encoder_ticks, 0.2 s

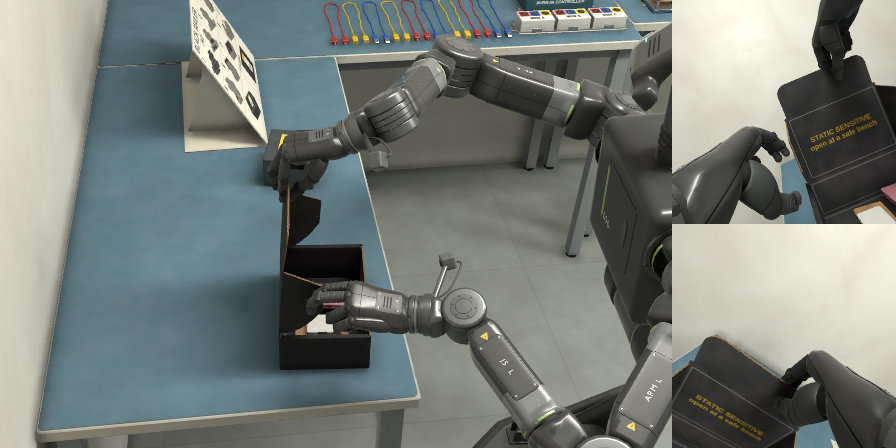R joints 109 17 -85 81 48 -76 67, 652 -27 274, 37 -1 -93, 93 -1 37, 0, tips 15 40 124, 25 51 126, 6 52 124, -10 42 56, -22 42 51. L joints 61 50 -61 119 1 -53 84, 584 140 155, 66 -30 -68, -73 -5 -68, 50, tips 15 -14 124, 24 -79 125, 6 -79 126, -10 -40 66, -21 -39 60. Torso joints 249. Base. Camera 629 1132 1175, -4 -77 -64, -100 4 1
3283,2246,1084,2972,2598,1179,2815,0,15,40,124,25,51,126,6,52,124,-10,42,56,-22,42,51,2740,2614,1350,3405,2059,1440,3008,50,15,-14,124,24,-79,125,6,-79,126,-10,-40,66,-21,-39,60,249,0,0,2048

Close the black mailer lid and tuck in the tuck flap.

3259,2285,1045,3098,2448,1186,2935,0,20,74,105,18,32,117,5,37,116,-10,43,56,-21,41,52,2741,2613,1350,3401,2060,1442,3007,48,15,-16,124,24,-77,125,6,-77,126,-10,-40,66,-21,-39,60,251,0,0,2048
